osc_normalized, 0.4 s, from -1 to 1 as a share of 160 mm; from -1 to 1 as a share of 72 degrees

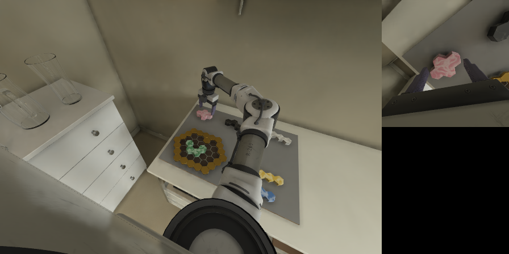R 866 197 62, -1 -1 -100, -40 -92 2, 85. Base. Camera 242 31 625, 61 26 -75, 40 -92 0

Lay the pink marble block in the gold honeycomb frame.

[0.008, 0.000, -0.004, 0.000, 0.000, 0.000, -0.55, 0.000, 0.000, 0.000]
